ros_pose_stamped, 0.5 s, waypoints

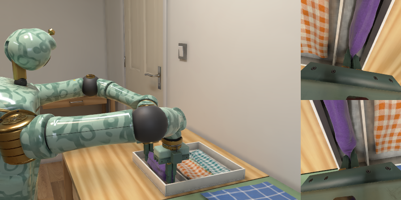R 583 -163 28, 0 5 -100, 100 -3 0, 3. L 592 36 28, -1 -5 -100, -100 3 1, 4. Base. Camera 101 -1042 521, 41 89 -21, 91 -42 -1
right_pose: {position: {x: 0.5829, y: -0.1630, z: 0.0283}, orientation: {x: -0.717, y: -0.697, z: -0.018, w: 0.020}}
right_gripper: {position: 0.0031}
left_pose: {position: {x: 0.5924, y: 0.0361, z: 0.0279}, orientation: {x: 0.696, y: -0.718, z: 0.013, w: 0.021}}
left_gripper: {position: 0.0038}
base: {forward: 0.0000, left: 0.0000, turn_left: 0.000}

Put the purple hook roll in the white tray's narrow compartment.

right_pose: {position: {x: 0.5827, y: -0.1628, z: 0.0210}, orientation: {x: -0.717, y: -0.696, z: -0.016, w: 0.020}}
right_gripper: {position: 0.0035}
left_pose: {position: {x: 0.5928, y: 0.0359, z: 0.0209}, orientation: {x: 0.695, y: -0.718, z: 0.016, w: 0.022}}
base: {forward: -0.0008, left: 0.0009, turn_left: 0.000}
